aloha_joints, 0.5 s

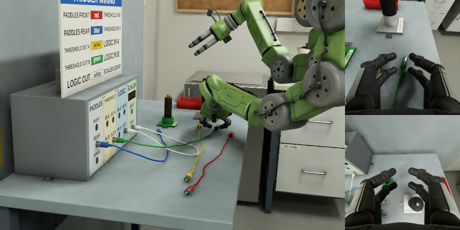R joints 52 -21 86 71 78 -118 97, 494 -470 1165, 79 0 -62, 0 -100 0, 26, tips 18 -21 147, 18 21 147, -18 21 147, -18 -21 146. L joints -48 -2 47 52 55 -68 61, 388 -336 914, 3 -79 -61, -100 -4 0, 26, tips 18 21 147, 18 -21 146, -18 -21 146, -18 21 147. Torso joints 738. Base. Camera 238 1187 1300, 20 -95 -23, -98 -21 3
[-0.839, -0.030, 0.820, 0.911, 0.968, -1.189, 1.060, 0.20, 0.018, 0.021, 0.147, 0.018, -0.021, 0.146, -0.018, -0.021, 0.146, -0.018, 0.021, 0.147, 0.900, -0.364, 1.494, 1.242, 1.366, -2.063, 1.684, 0.20, 0.018, -0.021, 0.147, 0.018, 0.021, 0.147, -0.018, 0.021, 0.147, -0.018, -0.021, 0.146, 0.738, 0.000, 0.000, 0.000]

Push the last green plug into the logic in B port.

[-0.846, -0.005, 0.791, 0.886, 0.965, -1.158, 1.037, 0.18, 0.018, 0.018, 0.147, 0.018, -0.018, 0.146, -0.018, -0.019, 0.147, -0.018, 0.019, 0.146, 0.900, -0.362, 1.492, 1.240, 1.366, -2.062, 1.684, 0.20, 0.018, -0.021, 0.147, 0.018, 0.021, 0.147, -0.018, 0.021, 0.147, -0.018, -0.021, 0.146, 0.738, 0.000, 0.000, 0.000]
